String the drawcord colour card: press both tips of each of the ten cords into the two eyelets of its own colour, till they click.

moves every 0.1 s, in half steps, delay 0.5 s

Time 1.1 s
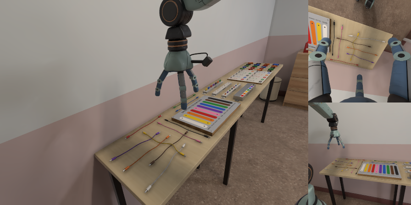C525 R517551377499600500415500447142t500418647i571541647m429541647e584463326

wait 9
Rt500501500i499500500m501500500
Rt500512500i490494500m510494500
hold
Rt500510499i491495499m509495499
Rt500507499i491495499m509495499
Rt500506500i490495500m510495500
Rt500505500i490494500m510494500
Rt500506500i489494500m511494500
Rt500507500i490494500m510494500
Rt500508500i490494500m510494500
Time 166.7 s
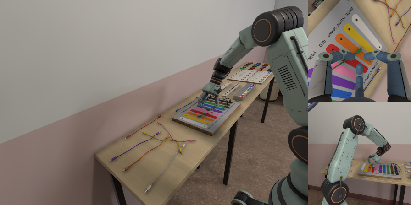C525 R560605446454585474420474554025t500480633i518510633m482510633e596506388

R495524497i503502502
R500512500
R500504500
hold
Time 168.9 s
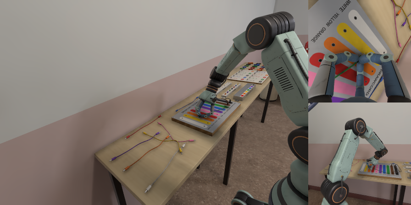C525 R554615443454585473420474554004t500489633i505503630m490508633e594509392

R500494500t500506495i499500500m506493494
R500484500m506492494
R500476500
R500470500
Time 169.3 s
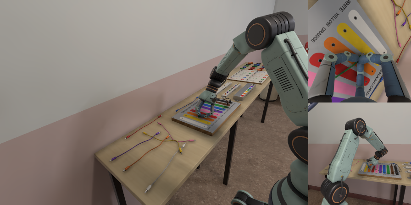C525 R554615443454585473420474554003t500489633i505503630m491508633e594509392

R500464500i499499500
R503460502m506492493
R514458507497510498500
R527460513493520493500
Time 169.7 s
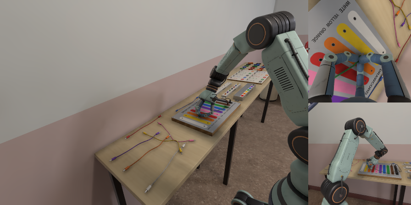C525 R554613443454585473420474554004t500489633i506503631m491508633e594508391

R544450524491526489500
R556438532488530490500t500507495i499500501m506491493
R568428538488534490500
R578422542488536490500t500508494m508490492
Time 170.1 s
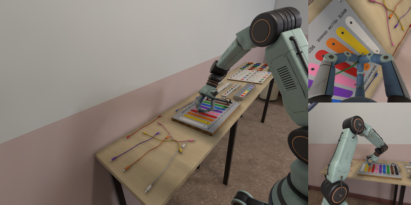C525 R555606443454585473420473554004t500489633i505503631m490507633e595506388

R583426545486536488500t500509494i497498499m509490491
R588434548483538489500
R591440551483542489500t500509493
R591440548483544489500
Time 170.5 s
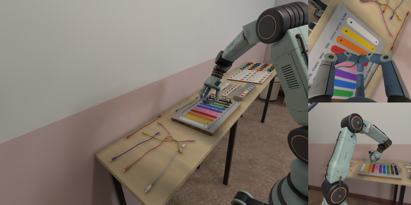C525 R564595448455586476430483569004t500489633i506503631m490507633e598504385

R576430541483546489500
R556424532482548491500
R533424519481550490500
R513430509479550491500
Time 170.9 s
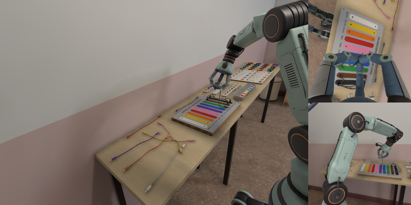C525 R582578458455587479451496587004t500489633i506504632m490507633e604503386

R496440499479552491500
R481454492479552491500
R469470485478554493500
R460486481478554493500
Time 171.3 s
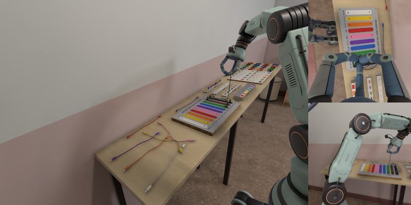C525 R599561467456588484490512599004t500489633i506504632m490507633e611506392

R449494476478554493500
R438498471477556495500
R428500464479556496500
R420500461478556497500
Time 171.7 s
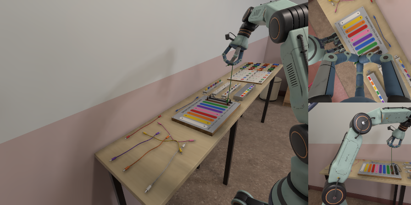C525 R599550467456589487524526594004t500489633i506504632m490507633e610505390

R411498458478556497500t500508494i493496494m510493492
R404498456476556496500
R409498457475556498500
R418498460476556501500
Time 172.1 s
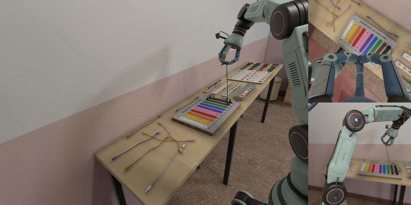C525 R586548461455589491564539566004t500489633i506504632m490507633e604499378

R431498466477556502500
R442500471477554502500i496497498
R452504475477552502500
R462510482477552502500
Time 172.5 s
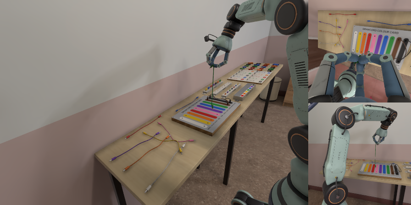C525 R566548452455589495585545526002t500489633i504503629m490507633e601496367

R473520487476552503500
R484532492478550505500
R498550496478546505500
R516562505478544505500
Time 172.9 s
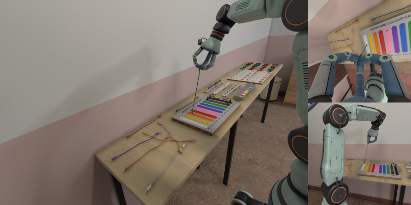C525 R551548445452588498587547482002t500489633i504502629m491507633e600494360

R552556523479544506500t500507496i498499500m507494495
R584544536479542506500i498499499m507493494
R602536546481540507500
R605534548482536505500t500507495i497498498m508493493
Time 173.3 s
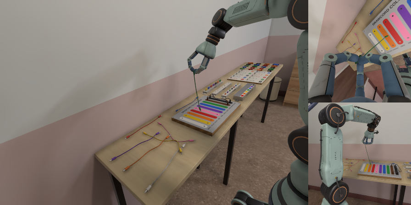C525 R546552442450587501574543448002t500489633i504502629m491507633e601494358

R604536545482532505500t500508494i496498498m509492492
R602542546484530506500
R597556542487530506500i497498499m508492493
R593568540487526506500i496498498m509492492
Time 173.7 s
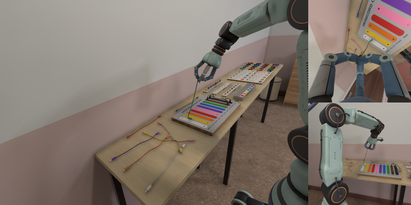C525 R559564448447585504547534418002t500489634i504502629m491507633e601494361

R586580537492518504500
R576588534498510506500i497498498
R560590525i496497498
R541586518502500504500i497498499m508492493
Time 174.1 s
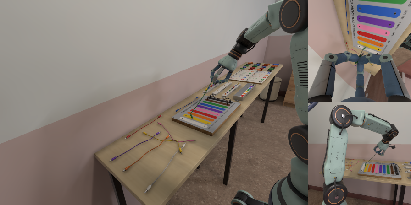C525 R579572457444583507526525407002t500489634i504502629m491507633e603496370

R508570503502500504500i496498498m509492492
R483556489i497498499m508492493
R481542490501500503500t500507495i498499499m507493494
R493532496502500504500m506493494
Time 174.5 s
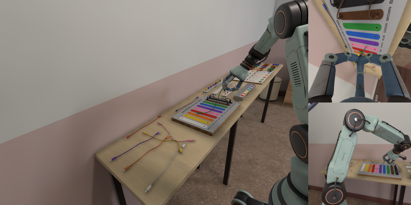C525 R598588465441580510511520403002t500489634i504502629m491507633e609502384

R500518500
R500506500i498499500
hold
hold
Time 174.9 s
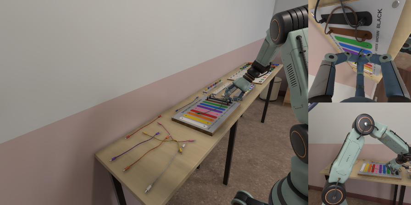C525 R601604466439578510511521403002t500489634i504502629m491507633e613506393

hold
hold
hold
hold
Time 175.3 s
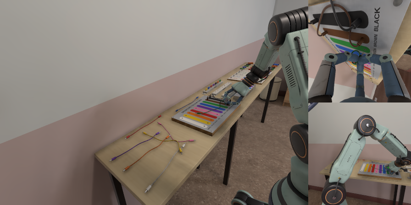C525 R600609466437577511510522403002t500489634i504503629m491507634e613508395

hold
R501506498
R502512494501502498500
R501514496
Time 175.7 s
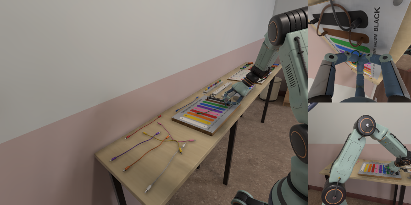C525 R600609466437577511510522403002t500489634i504503629m491507634e613508395

R499510497
R500506500
hold
hold
hold
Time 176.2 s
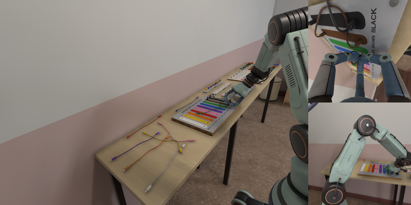C525 R600611465438577512509523403002t500489634i504503629m491507634e613508395

hold
hold
hold
hold
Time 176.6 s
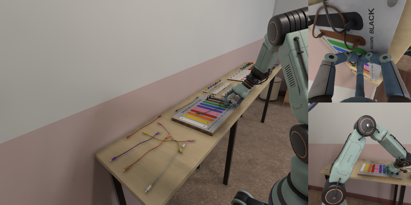C525 R600612465438577512509523403002t500489634i504503629m490507634e613508395

hold
R500498500
R500496500
R498496506503498495500
R496498509506498492500
R496502507504500493500
R499504502
